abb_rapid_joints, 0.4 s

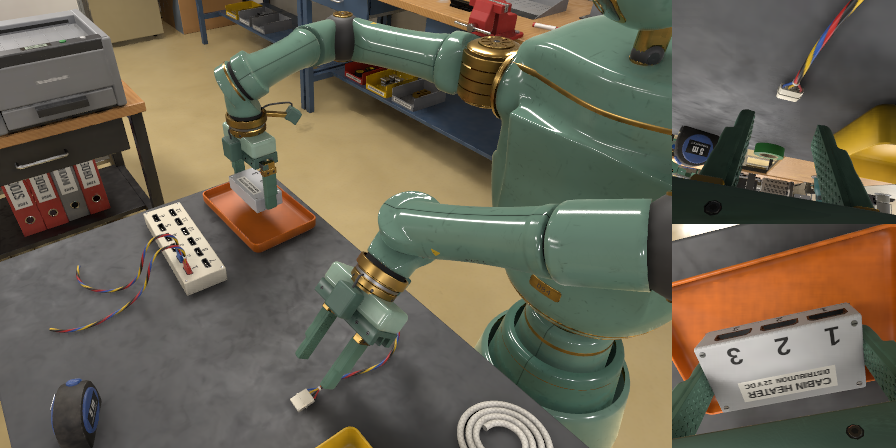R joints 102 77 -89 102 127 -110 60, 465 -441 920, 0 2 -100, -2 100 2, 104. L joints 118 -1 -117 91 -143 79 -96, 592 -47 916, 68 0 -73, -1 100 0, 46. Torso joints 244. Camera 812 291 1455, -47 -64 -61, -81 59 0
T_ROB_R: MoveAbsJ [101.9,77.4,-88.8,102.3,126.8,-110.3,59.7], vmax, fine, tool0;
T_ROB_R: g_MoveTo 104.1;
T_ROB_L: MoveAbsJ [117.5,-1.2,-117.4,91.3,-142.9,79.5,-96.5], vmax, fine, tool0;
T_ROB_L: g_MoveTo 45.7;
Set_torso [244.1];

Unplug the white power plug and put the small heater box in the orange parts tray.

T_ROB_R: MoveAbsJ [96.9,77.1,-89.5,102.1,120.7,-102.6,56.0], vmax, fine, tool0;
T_ROB_R: g_MoveTo 94.3;
T_ROB_L: MoveAbsJ [123.3,-0.1,-114.7,95.4,-138.8,82.6,-98.4], vmax, fine, tool0;
